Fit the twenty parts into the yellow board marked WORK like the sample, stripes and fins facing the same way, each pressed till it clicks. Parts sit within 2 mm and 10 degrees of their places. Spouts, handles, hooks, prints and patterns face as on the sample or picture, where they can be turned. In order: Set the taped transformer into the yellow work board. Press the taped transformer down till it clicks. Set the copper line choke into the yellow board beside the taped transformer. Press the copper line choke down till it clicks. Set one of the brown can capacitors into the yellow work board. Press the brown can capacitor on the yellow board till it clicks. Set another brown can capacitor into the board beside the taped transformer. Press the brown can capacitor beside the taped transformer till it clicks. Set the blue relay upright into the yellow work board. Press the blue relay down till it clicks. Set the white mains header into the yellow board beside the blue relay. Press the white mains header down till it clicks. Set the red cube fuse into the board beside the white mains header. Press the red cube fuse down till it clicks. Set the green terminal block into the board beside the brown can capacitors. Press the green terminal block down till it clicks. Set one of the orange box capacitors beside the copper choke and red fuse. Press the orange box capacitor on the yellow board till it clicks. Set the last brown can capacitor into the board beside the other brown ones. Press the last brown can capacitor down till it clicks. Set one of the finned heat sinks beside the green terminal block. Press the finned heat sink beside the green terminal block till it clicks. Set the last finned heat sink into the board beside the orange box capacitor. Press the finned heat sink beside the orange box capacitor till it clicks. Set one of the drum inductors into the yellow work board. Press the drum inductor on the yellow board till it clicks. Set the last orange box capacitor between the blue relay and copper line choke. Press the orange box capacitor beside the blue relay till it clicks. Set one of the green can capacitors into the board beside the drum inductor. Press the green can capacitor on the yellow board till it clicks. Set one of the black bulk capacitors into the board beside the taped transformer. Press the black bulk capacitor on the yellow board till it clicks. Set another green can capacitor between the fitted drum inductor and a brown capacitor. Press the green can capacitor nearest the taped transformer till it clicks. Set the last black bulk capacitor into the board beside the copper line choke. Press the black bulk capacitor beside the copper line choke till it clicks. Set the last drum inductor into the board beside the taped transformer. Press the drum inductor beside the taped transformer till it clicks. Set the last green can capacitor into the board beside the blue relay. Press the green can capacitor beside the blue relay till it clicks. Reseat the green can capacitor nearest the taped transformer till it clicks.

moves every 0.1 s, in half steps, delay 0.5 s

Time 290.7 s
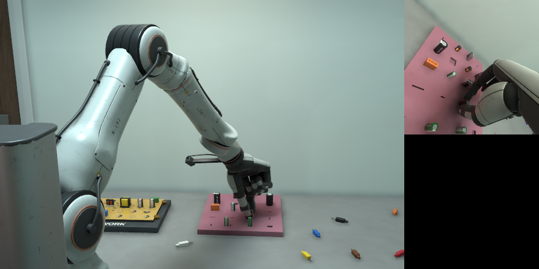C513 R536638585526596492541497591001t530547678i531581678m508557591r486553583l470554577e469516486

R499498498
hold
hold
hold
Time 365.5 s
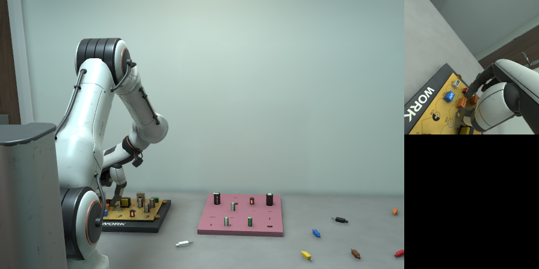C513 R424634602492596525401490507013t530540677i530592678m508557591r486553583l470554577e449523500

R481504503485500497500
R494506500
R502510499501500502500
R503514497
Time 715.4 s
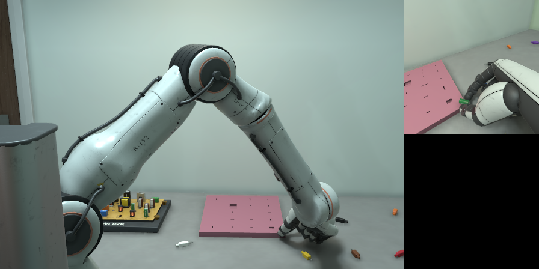C513 R559645556459574554577497563000t529550677i530583677m508557591r486553583l470554577e500526466

Rt501504499
hold
hold
R499496498
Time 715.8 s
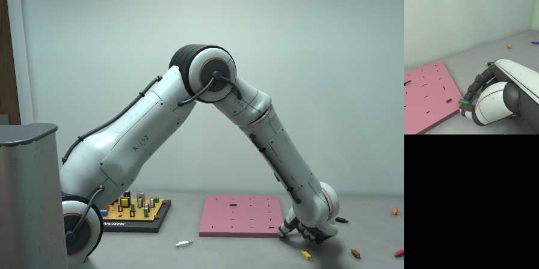C513 R559645556459574554577497563000t530550678i530581676m508557591r486553583l470554577e500526466

R499492498
R499488498
R497484500
R497478500
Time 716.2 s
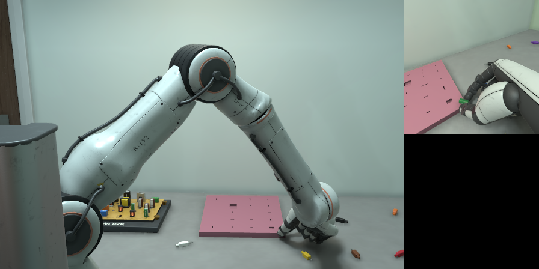C513 R559645556459574554577497563000t530551678i530582677m508557591r486553583l470554577e500526466

R497476500
R499484498
hold
hold
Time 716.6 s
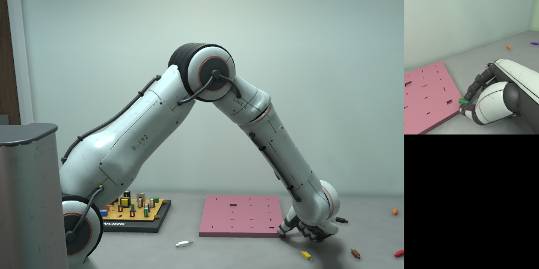C513 R559643556459574554577497563000t530551678i530582677m508557591r486553583l470554577e499525466

hold
R495494507496498495500
R492488515491494492500
R488484523483488489500
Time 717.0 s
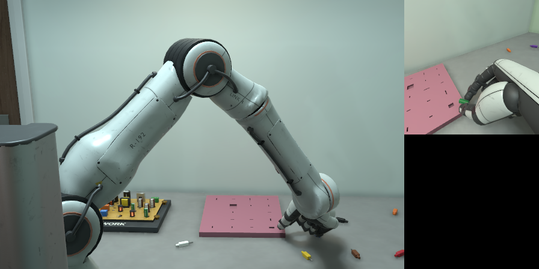C513 R559640556459574554577497563000t530551678i530582677m508557591r486553583l470554577e498523465

R486482527480486485500
R484478531479484481500
R483478533476484478500
R481480534475482477500
R480480535475482477500
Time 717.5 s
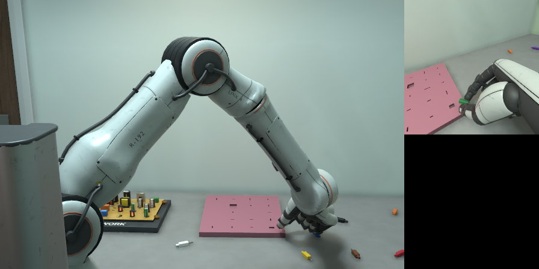C513 R558639558460578549575497566000t530551678i530582677m508557591r486553583l470554577e496522467

R480482535478482477500
R480482535479482475500
R479486534478482474500
R479488534481482474500
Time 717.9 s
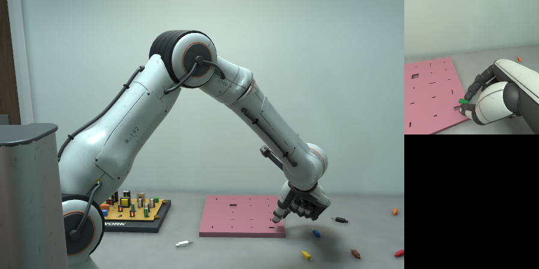C513 R555636564467590530566499575000t530551678i530582677m508557591r486553583l470554577e489518471

R479490534483480473500
R477492532483480473500
R476494531483482473500
R476496531484482472500
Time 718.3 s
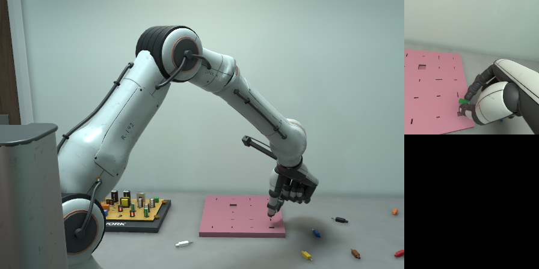C513 R552633571482598510556502583000t530551678i530582677m508557591r486553583l470554577e483517476

R476498531486480470500
R476502531486480470500
R478504529486480470500
R476504528487480469500
